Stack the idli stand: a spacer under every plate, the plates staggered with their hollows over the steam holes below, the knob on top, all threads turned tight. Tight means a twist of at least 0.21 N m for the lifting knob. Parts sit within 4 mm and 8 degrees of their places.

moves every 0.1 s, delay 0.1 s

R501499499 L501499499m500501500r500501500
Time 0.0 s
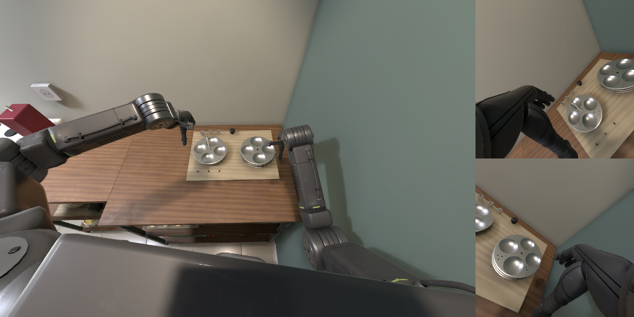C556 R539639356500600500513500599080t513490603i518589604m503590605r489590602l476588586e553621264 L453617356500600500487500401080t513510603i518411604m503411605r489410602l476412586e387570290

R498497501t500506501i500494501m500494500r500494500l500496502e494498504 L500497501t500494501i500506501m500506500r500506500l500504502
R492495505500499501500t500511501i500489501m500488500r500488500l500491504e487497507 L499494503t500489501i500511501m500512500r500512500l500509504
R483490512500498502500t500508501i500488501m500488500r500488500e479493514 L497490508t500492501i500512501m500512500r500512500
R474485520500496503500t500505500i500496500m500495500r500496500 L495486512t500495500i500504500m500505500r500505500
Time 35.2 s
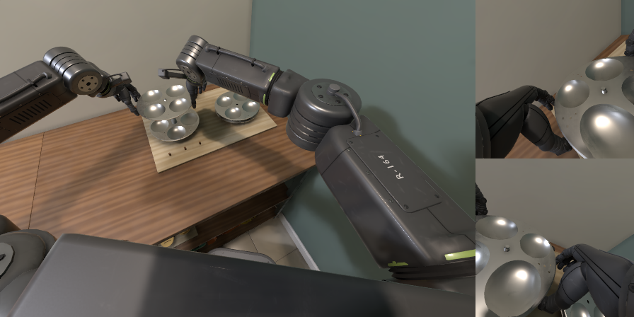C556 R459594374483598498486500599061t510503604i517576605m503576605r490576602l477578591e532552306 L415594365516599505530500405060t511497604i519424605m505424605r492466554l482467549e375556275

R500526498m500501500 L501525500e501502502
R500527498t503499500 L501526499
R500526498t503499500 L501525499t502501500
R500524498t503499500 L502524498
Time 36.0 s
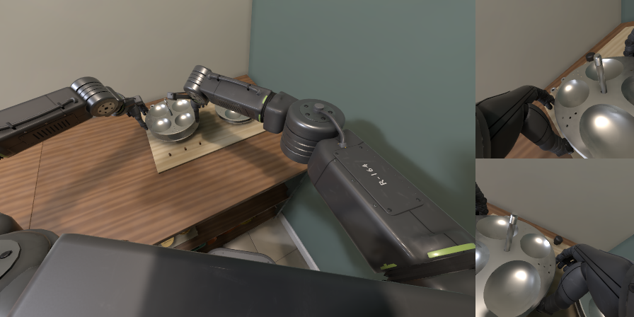C556 R459610374483598498486500599064t512500604i517578605m503578605r490578602l478577591e531561305 L415610365516599505530500405065t512500605i519422605m505422605r492466555l482467550e376558275

R511500500 L491500497t501498500i500502500m500502500
R511499501 L491499497t500495500i500503500m500503500r500500498l500500498
R508499500t498501500 L493499498t499495500i500503500
Lt499501500i500499500m500498500r500500501l500500501
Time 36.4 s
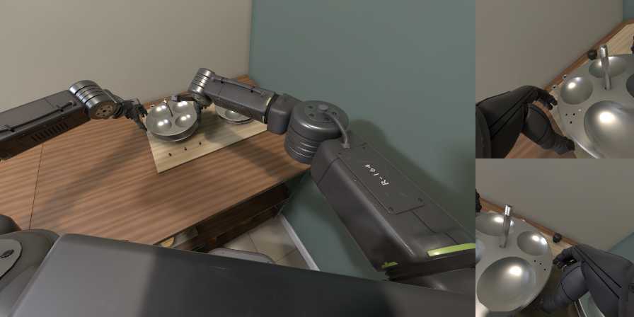C556 R462611375483598498486500599064t515500604i518578605m503578605r490578602l478577591e533561306 L412611364517598505530500404061t514498605i520424605m505424605r492466555l482467549e375558273

Ll500500501
R502499499t499500500
Ll500500501
hold
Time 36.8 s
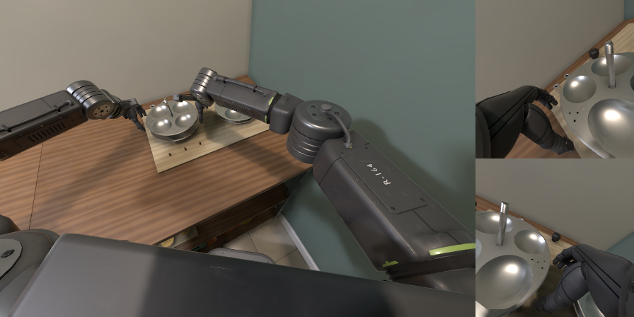C556 R463611375483598498486500599064t513501604i518578605m503578605r490578602l477578591e534562306 L411611364517598505530500405063t513499605i520423605m505422605r492466556l482467549e375558273

hold
hold
L502499499
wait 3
R501492498t500502500i500498500m500498500r500498500l499500500e499492501 L500491499i500503500m500503500
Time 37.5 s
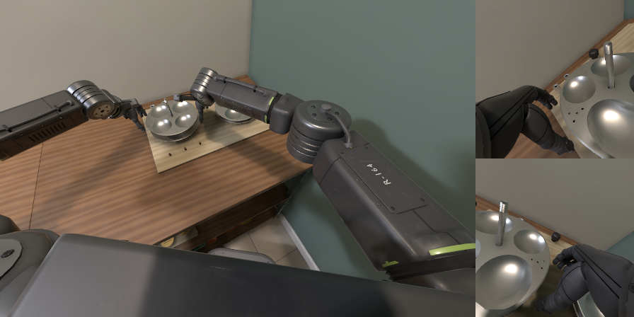C556 R463611375483598498486500599064t513501604i518578605m503578605r490578602l477578591e534562306 L411611364516598505530500405064t513499605i520423605m505422605r492466556l482467550e375558273

R504484499500501500500t500505500i500497500m500499500e501490502 L500484500t500494499i500509500m500508500
R513476500500503500500t500502500i500498500m500498500e511485504 L501476505500504501500t500491500i500512500m500512500
R526475502500507500500 L503474513500508502500t500490500i500507500m500511500
R542482505500512500500 L507479524500514504500t500496500i500505500m500505500
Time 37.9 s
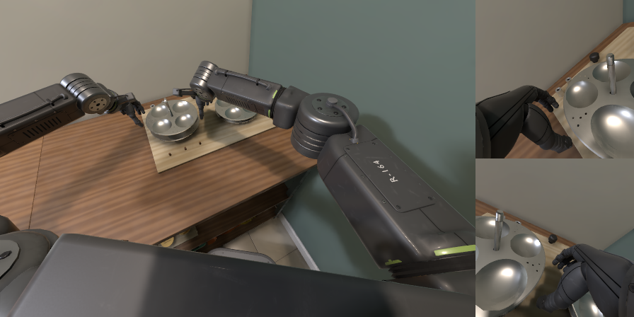C556 R466605375483598498489500599059t513504604i518575605m503576605r490576602l477576591e538557307 L411605366516599505526500403045t513491605i520433605m505433605r492466556l482467550e375557274

R555491507500517500500 L510488532500518505500t500497500m500503500
R563498508500519500500 L512495537500521506500t500497500
R567501508500521500500e542497500 L513498538501522506500t500496500i500501500e521507536
R568502508500521500500 L513499538501522506500i500503500m500502500r500500499l501500499e524504537
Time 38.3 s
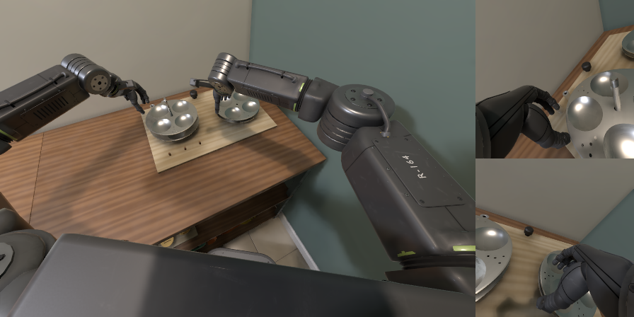C556 R485603378482598502510499600059t513503604i518575605m503576605r490576602l477576591e552555308 L414602377511599501504500400039t513487605i520435605m505436605r492466556l482467550e380559284

R567502507500521500500 L513501538501522506500i500501500m501500500l501500500
R567502508500521500500 L512505538501522506500
R565503508499520500500 L513509538501522506500i500499500m500499500
R559506507499518499500 L511515534501520505500
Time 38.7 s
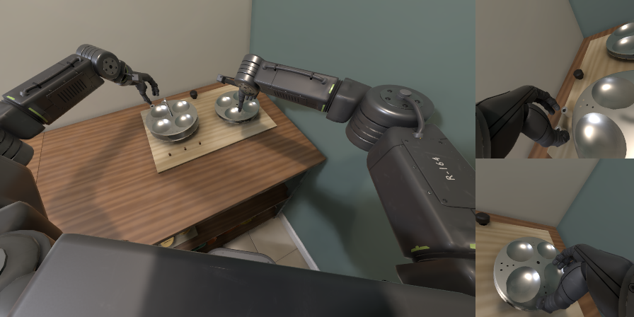C556 R504604381483598506531499595059t513503604i518575605m503576605r490576602l477576591e562555307 L417603389505600499482500402037t513486605i520437605m506436605r492466555l483467550e387560293

R549510506499515499500e517504496 L510520529501517505500r500500501
R533514503500511499500e510505497 L506522518501511503500
R519516501e503507499 L504520509
R508512499e501506499 L501514502501502501500
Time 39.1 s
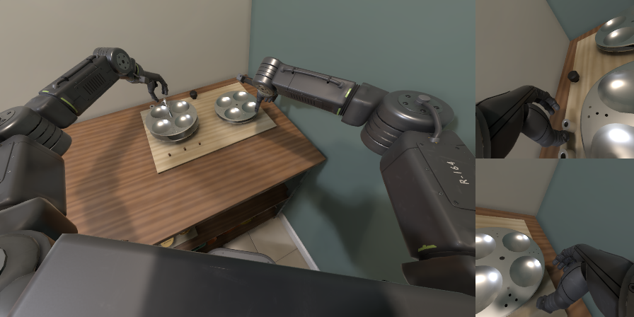C556 R519608383485598508546500589059t513503604i518575605m503576605r490576602l477576591e569556305 L420610398500600499464499407037t513486605i520436605m505436605r492466556l483467550e397563303

hold
hold
hold
hold
L501503499t500494500i500506500m500506500
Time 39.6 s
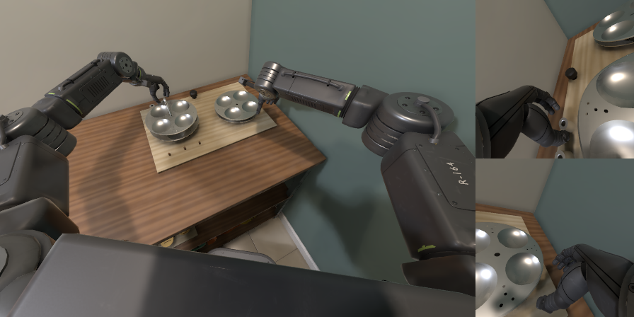C556 R520610383485599508547500588059t513503604i518575605m503576605r490576602l477576591e570557305 L420612398500600500463500407037t513486605i520436605m505436605r492466556l483467550e399565304

L501507498t500488500i500511500m500511500
L502511498t500488500i500512500m500512500
L501513498t500496499i500502499m500502499r500500499
L501513498501500500500t500491498i499504499m500504499r500500498l500500498
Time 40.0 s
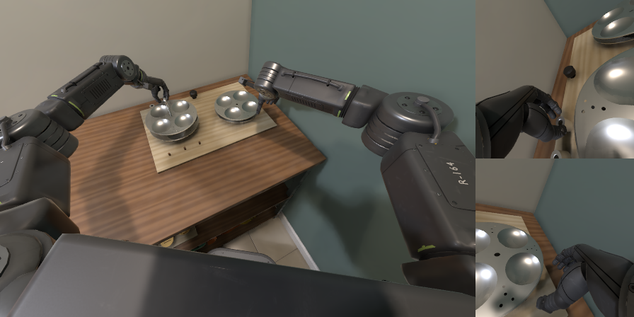C556 R520610384485599508547500588059t513503604i518575605m503576605r490576602l477576591e570557305 L420615398500600500463500407016t513475605i520447606m505446606r492466556l483467550e399566304

L501512498t500491498i499504499m500504499
Lt500491498m500506499r500500497l500500498
Lt501491497i500505499m500506498l500500498
Lt501490497i500505499m500507498r500500498
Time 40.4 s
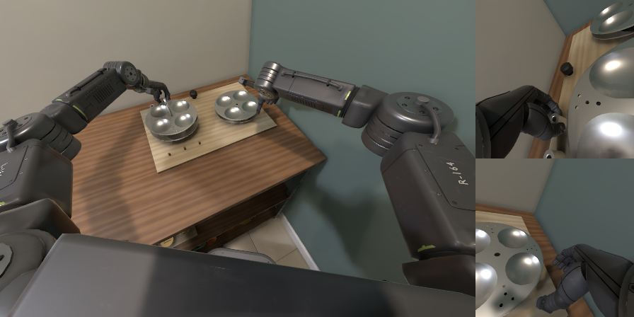C556 R520610384485599508547500588059t513503604i518575605m503576605r490576602l477576591e570557306 L420618399500600501463501407012t513472604i519448605m505446605r492466553l482467548e399568304

Lr500500498l500500498
Lt500490497r499500498l500500498
hold
Lr500500498l500499498
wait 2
Lm499507497r500499498l500499498
L500494498
L501486498
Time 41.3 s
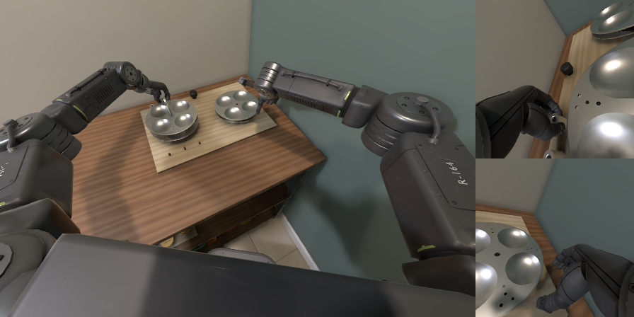C556 R520610384485599508547500588059t513503604i518575605m503576605r490576602l477576591e570557306 L420618399500600501463501407011t513472604i520449605m505447605r492466548l482465543e399568304

L502475496
L505465492500499500500r499499499
R501499498 L509456485500497500500
L512449480500496500500e484479490
